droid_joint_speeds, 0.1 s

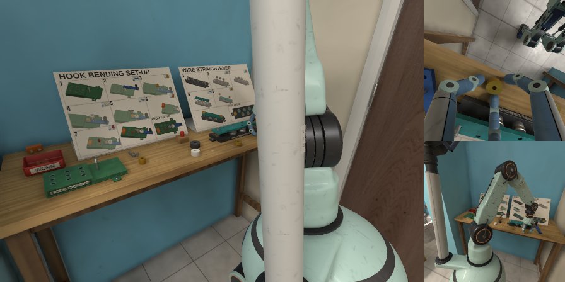R joints 55 19 115 13 40 -136, 232 -360 16, 1 -2 -100, 31 95 -2, 41, tips 0 -29 147, 25 14 147, -25 14 146. Torso joints 200. Base. Camera -162 439 364, 59 -70 -41, -76 -65 2

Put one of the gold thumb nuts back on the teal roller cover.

[0.00, 0.00, 0.00, 0.00, 0.00, 0.00, 0.73, 0.000, 0.026, 0.000, -0.017, -0.015, -0.002, 0.022, -0.010, -0.001, 0.000, 0.000, 0.000, 0.00]
